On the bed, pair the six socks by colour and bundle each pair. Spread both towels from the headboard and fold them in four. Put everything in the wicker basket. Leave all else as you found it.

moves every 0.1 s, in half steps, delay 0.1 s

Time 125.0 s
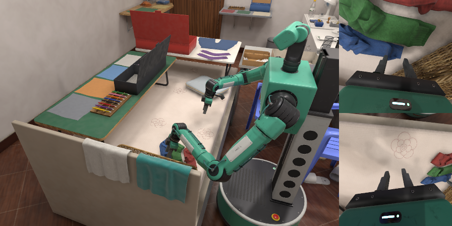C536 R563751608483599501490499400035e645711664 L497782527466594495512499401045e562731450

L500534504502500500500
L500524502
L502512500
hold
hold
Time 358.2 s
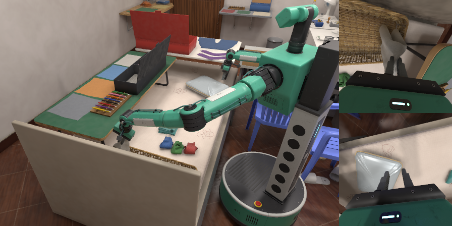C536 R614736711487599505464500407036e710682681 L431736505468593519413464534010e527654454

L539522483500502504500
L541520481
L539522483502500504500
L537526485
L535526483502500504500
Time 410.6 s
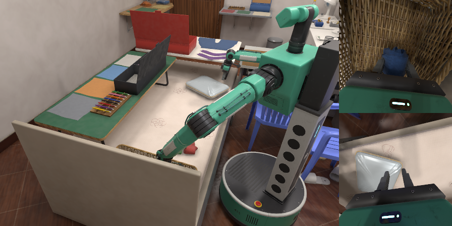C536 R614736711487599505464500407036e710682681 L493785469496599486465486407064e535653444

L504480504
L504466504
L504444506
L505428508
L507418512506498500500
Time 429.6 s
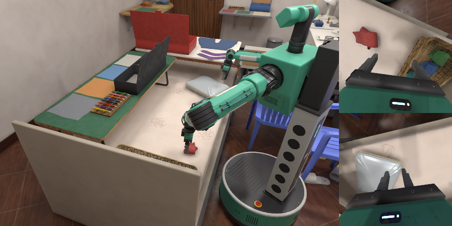C536 R614736711487599505464500407036e710682681 L528754518495600499482498402100e534645443

L523530573504494502500
L521542571502496502500
L521556567500496502500e494594553
L518564561500496502500
L516560549
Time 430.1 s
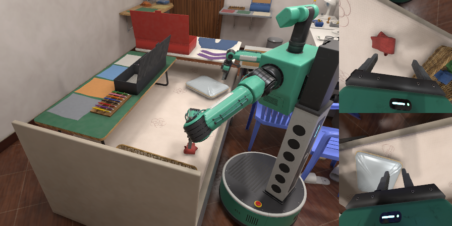C536 R614736711487599505464500407036e710682681 L534764537494600500487500401100e532669454

L512546533
L507524516
hold
hold
hold
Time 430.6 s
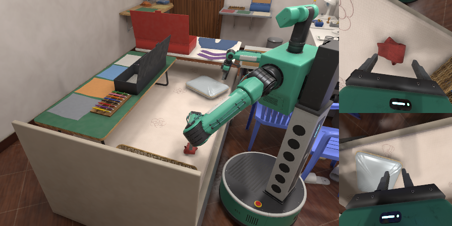C536 R614736711487599505464500407036e710682681 L536774545493600500488500401100e532681461

L500498500
hold
hold
L500498498
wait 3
L500508500
L502520500502498502500
L502534502
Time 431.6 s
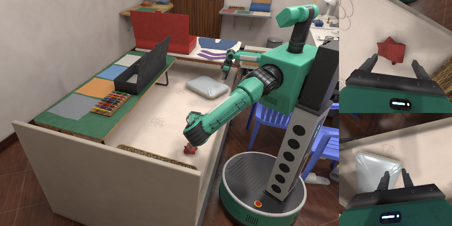C536 R614736711487599505464500407036e710682681 L536774545493600501488500401100e532681461

L502544502504500500500
L502548500
L502546500502500500500
L504538502
L502526500502500500500
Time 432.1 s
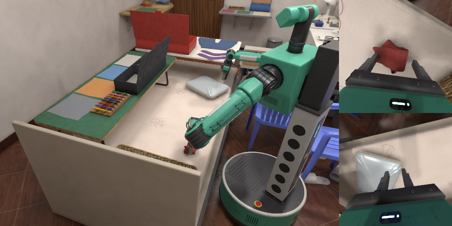C536 R614736711487599505464500407036e710682681 L536784545493600503488502401100e535687463

L502512500
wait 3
L500500498
hold
hold
L502500500
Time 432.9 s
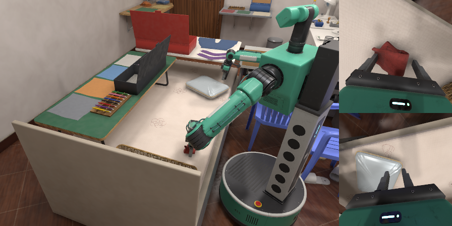C536 R614736711487599505464500407036e710682681 L536789546493600504488503401100e535688463

hold
hold
L500500498
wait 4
L502502500
hold
hold
hold
L500500498500500500497
hold
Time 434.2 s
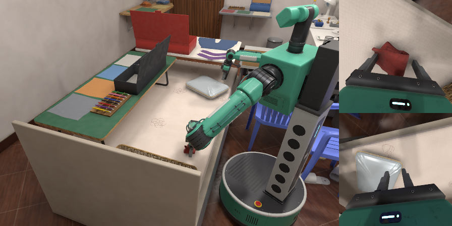C536 R614736711487599505464500407036e710682681 L536790546493600504488503401100e536689463

L500500498500500500497
hold
L500500498498500502497
hold
L502500500498500500497
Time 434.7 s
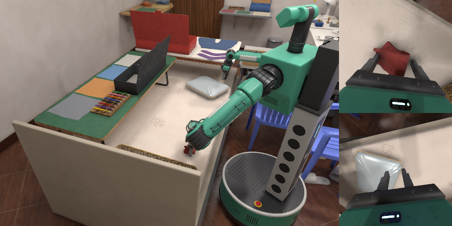C536 R614736711487599505464500407036e710682681 L536790546493600504488503401092e536688463

hold
L500500498500500500497
hold
L502500498500500500497
hold
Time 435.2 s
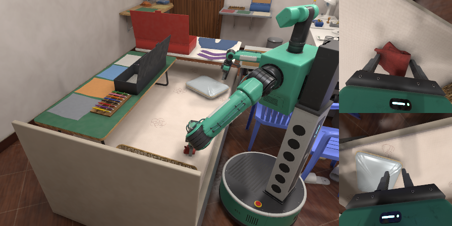C536 R614736711487599505464500407036e710682681 L536790546493600504488504401087e536688463

L500500498498500500497
L500500498
L500500498498500500497
hold
L502500498500500500497
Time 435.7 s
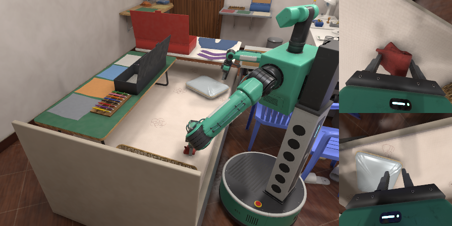C536 R614736711487599505464500407036e710682681 L536790546493600504488503401079e536689463

hold
L500502498500500500497
hold
L500500498498500500497
L502500498
